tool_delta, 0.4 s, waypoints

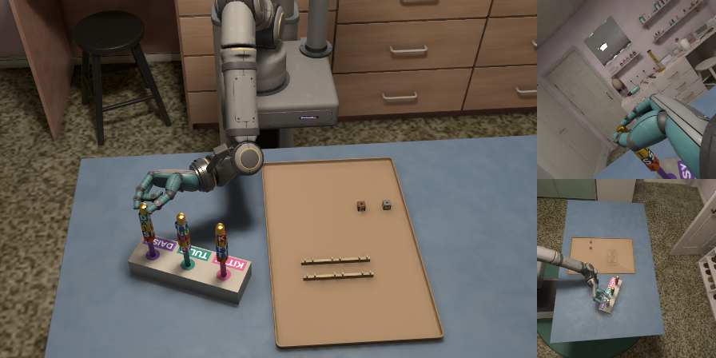R -218 835 751, -41 4 -91, -91 0 41, 5, tips 14 27 105, 14 52 106, 6 36 57. Base. Camera 1852, 0 71 70, 100 0 0

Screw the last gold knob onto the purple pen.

R498503499590499497505t500497500i500504500m500500500
